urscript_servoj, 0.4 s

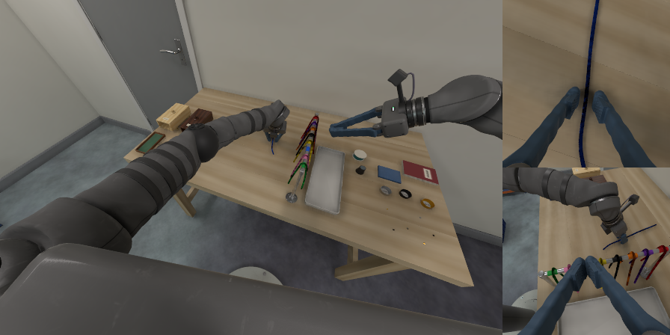R joints 101 68 -99 113 -71 51 -56, 532 -171 287, 27 74 -61, 95 -30 7, 0. L joints 72 -2 -85 38 -144 72 27, 765 9 18, 44 0 -90, 0 -100 0, 20. Camera 93 13 619, 61 10 -79, 17 -99 0
servoj([1.7588, 1.1792, -1.7297, 1.9690, -1.2318, 0.8861, -0.9730]) # right
rq_move(255) # right
servoj([1.2651, -0.0310, -1.4800, 0.6665, -2.5157, 1.2484, 0.4731]) # left
rq_move(214) # left

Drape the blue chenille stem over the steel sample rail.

servoj([1.7582, 1.1785, -1.7296, 1.9679, -1.2313, 0.8863, -0.9737]) # right
servoj([1.2601, -0.0358, -1.4789, 0.6551, -2.5141, 1.2407, 0.4703]) # left
rq_move(255) # left
